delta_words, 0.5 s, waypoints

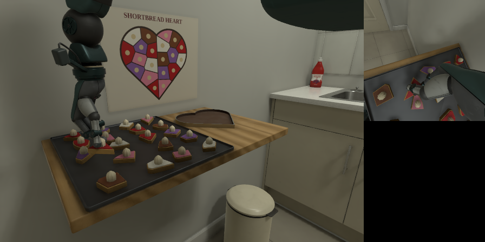R -174 176 429, 55 80 -25, -72 60 33, 0, tips 47 35 122, 20 43 118, 5 40 64. Base. Camera 234, 0 30 96, 100 1 0

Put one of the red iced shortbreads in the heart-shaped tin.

R right 75 up 9 away 67 tipaway 0t498502500i500500500m500500500 B500500500
